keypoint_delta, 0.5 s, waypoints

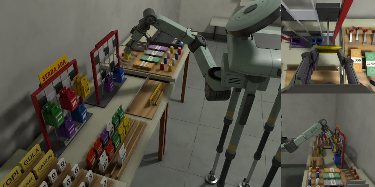R -68 701 1429, -47 87 17, 34 0 94, 51. Base. Camera 1729, 0 59 81, 100 0 0

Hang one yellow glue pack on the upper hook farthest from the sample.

R443512520502499503499499495
